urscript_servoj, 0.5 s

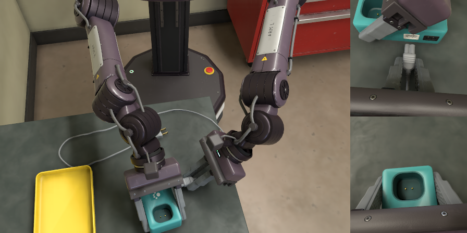R joints 84 -7 -37 15 -37 -38 48, 838 -12 22, 66 21 -72, 30 -95 0, 70. L joints 101 12 -123 38 -26 53 80, 749 49 19, 21 -66 -72, -95 -30 -1, 18. Torso joints 520. Camera 1090 9 786, -56 1 -83, 1 100 0
servoj([1.4631, -0.1275, -0.6419, 0.2545, -0.6459, -0.6695, 0.8425]) # right
rq_move(93) # right
servoj([1.7659, 0.2151, -2.1479, 0.6655, -0.4530, 0.9276, 1.4011]) # left
rq_move(214) # left
set_torso([0.520])

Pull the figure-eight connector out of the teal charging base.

servoj([1.4329, -0.1248, -0.5949, 0.2966, -0.6171, -0.7132, 0.8108]) # right
rq_move(116) # right
servoj([1.7989, 0.3148, -2.0973, 0.8611, -0.4771, 0.8210, 1.3947]) # left
rq_move(255) # left
set_torso([0.521])
